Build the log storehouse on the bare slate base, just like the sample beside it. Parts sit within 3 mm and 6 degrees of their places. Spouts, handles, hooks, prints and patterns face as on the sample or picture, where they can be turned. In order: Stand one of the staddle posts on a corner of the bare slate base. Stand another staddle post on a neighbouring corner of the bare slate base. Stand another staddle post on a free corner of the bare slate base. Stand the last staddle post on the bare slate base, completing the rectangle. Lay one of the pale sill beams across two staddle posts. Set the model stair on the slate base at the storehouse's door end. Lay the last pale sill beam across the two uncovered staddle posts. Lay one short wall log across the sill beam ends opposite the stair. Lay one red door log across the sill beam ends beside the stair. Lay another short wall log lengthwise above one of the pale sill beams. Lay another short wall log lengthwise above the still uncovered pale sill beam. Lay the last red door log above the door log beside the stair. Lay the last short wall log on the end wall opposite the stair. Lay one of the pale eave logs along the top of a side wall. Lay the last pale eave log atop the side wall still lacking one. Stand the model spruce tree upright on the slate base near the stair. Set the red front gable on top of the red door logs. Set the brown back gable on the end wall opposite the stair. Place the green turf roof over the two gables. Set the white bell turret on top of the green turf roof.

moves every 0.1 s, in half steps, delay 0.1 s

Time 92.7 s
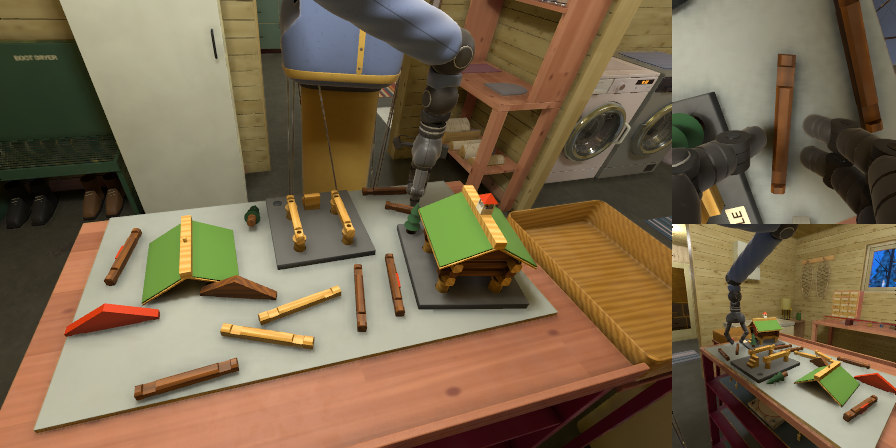C541 R564633439499600500526500596030t500473677i515526679m485525678e470499418

hold
hold
R501510502
R502524501500498500500
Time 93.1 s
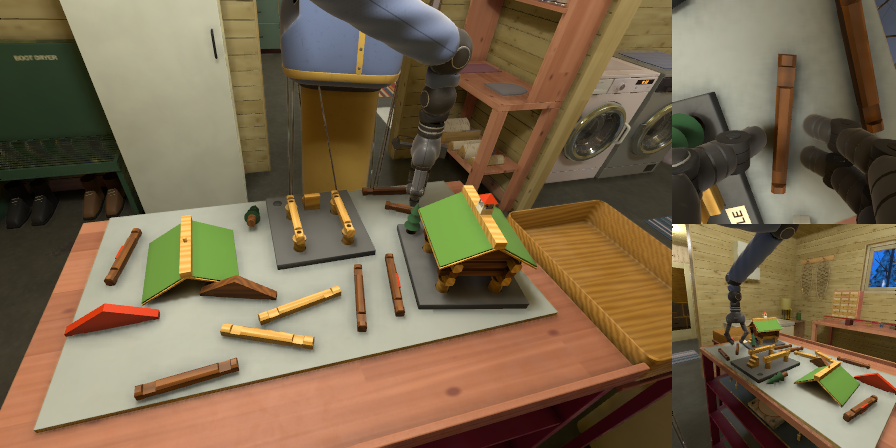C541 R564634439501600500526500597030t500473677i515526679m485525678e469499417

R502534501
R502536501t500505500i500495500m500496500
R502530501i500494500m500495500
R501522502t500506500i500494500m500495500
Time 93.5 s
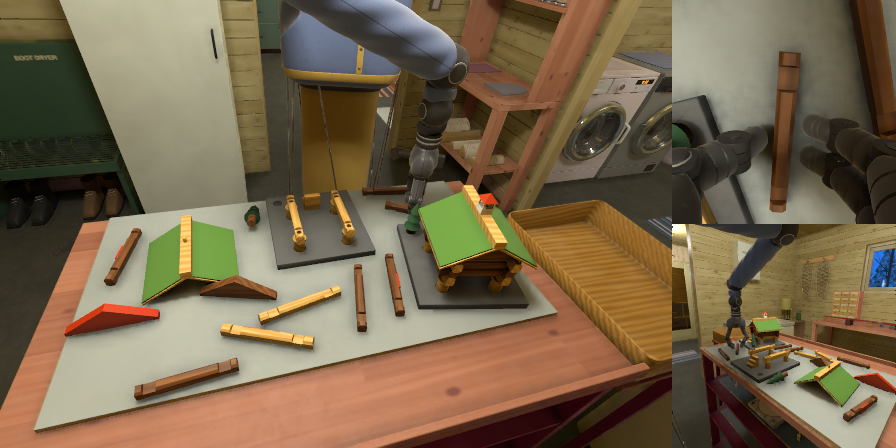C541 R564641438500600500525500597026t500476677i515523679m485524678e470504417

R501514504t500505500i500494500m500495500
R501508502t500505500i500494500m500495500
Rt500501500i500494500m500495500
Rt500501499i500498499m500499500
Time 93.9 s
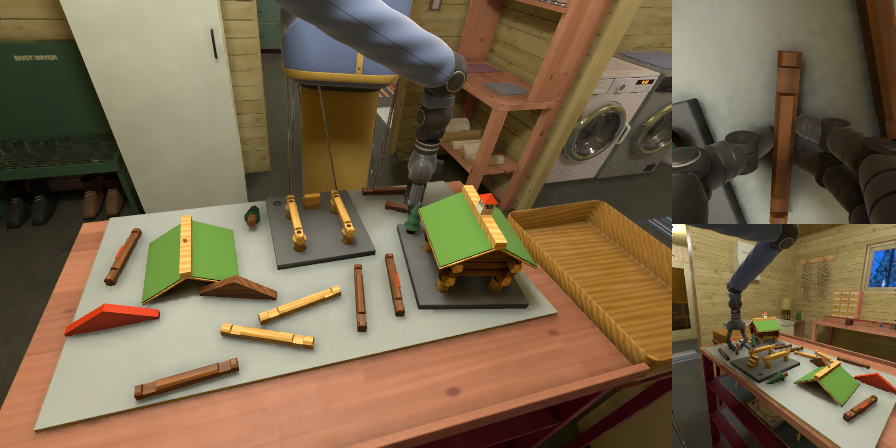C541 R564644439501600500525500597015t500480677i515518679m485518678e471507417

Rt500505498i500495498m500498499
Rt500510497i500494497m500496498
Rt500512496i500492497m500493497
hold
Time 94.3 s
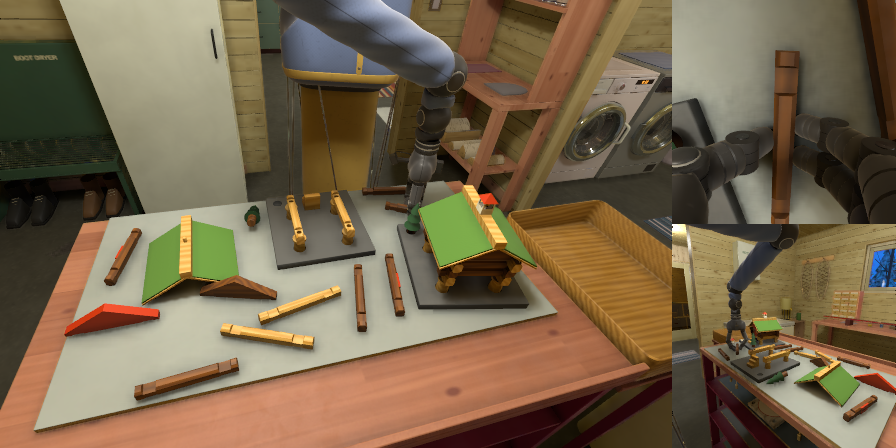C541 R564644438501600500525500597014t500481677i515517679m485518678e470507417

Ri500491496
hold
hold
R499500502
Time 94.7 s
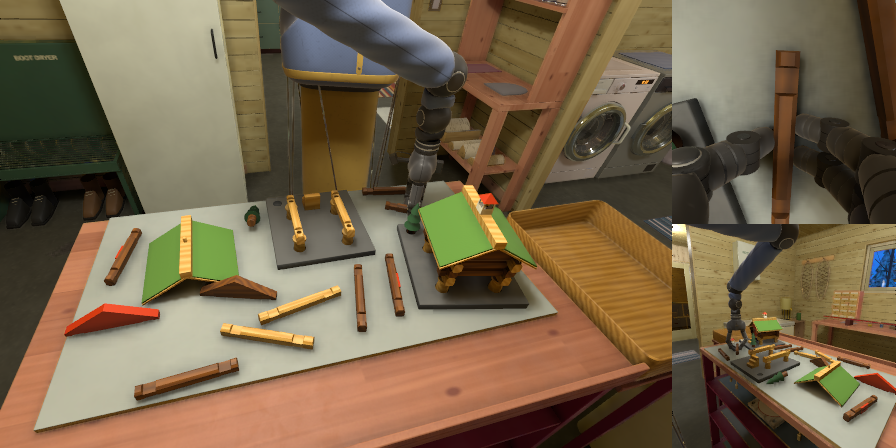C541 R564644438501600500525500597013t500482677i515517678m485518678e471507417

hold
hold
hold
R501482502e500482500
R501464502e498470501
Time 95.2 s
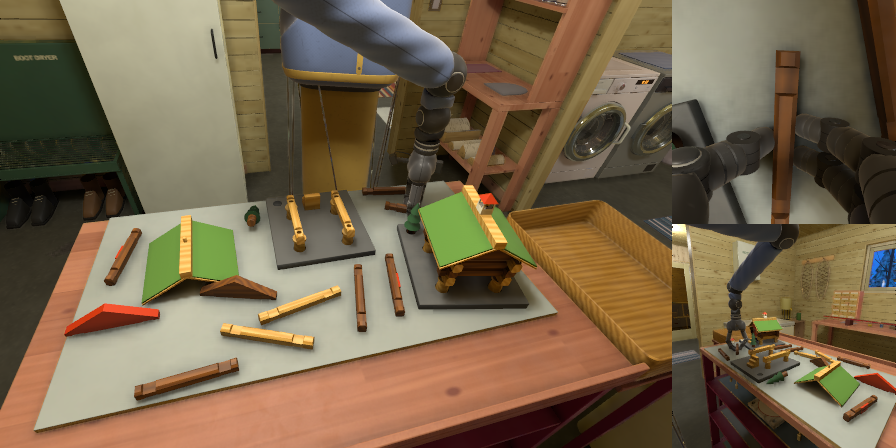C541 R563644438501600500525500597013t500482677i515517678m485518678e470507417

R502442501
R496430501
R483412487
R464418478499498502500
